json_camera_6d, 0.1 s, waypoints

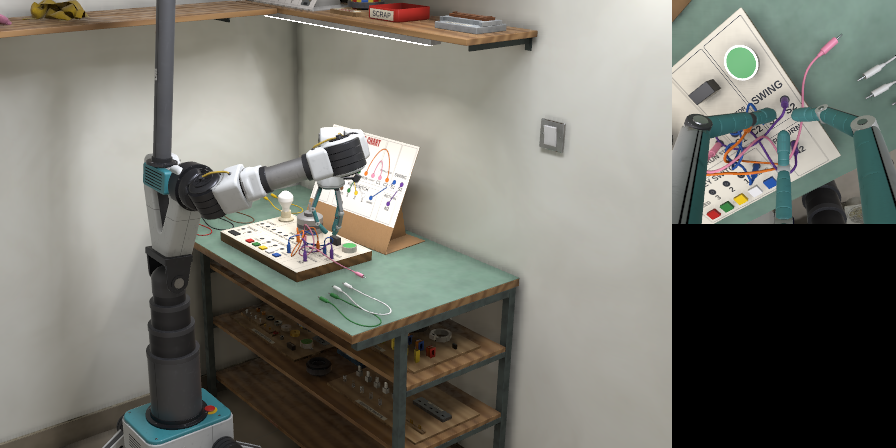R -15 19 2847, 0 94 34, -46 30 -83, 21, tips 0 -17 200, 14 8 200, -15 8 200. Base. Camera 1935, 0 -94 -34
{"arm": {"position": [-0.015, 0.019, 2.847], "rotation": [0.887, 0.153, -0.436, -0.462, 0.302, -0.834], "gripper": 0.021, "thumb": [0.000, -0.017, 0.200], "index": [0.014, 0.008, 0.200], "middle": [-0.015, 0.008, 0.200]}, "base": [0.000, 0.000, 0.000]}

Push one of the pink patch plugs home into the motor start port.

{"arm": {"position": [-0.015, 0.038, 2.853], "rotation": [0.887, 0.147, -0.437, -0.461, 0.298, -0.836], "gripper": 0.021, "thumb": [0.000, -0.017, 0.199], "index": [0.014, 0.008, 0.200], "middle": [-0.015, 0.008, 0.200]}, "base": [0.000, 0.000, 0.000]}
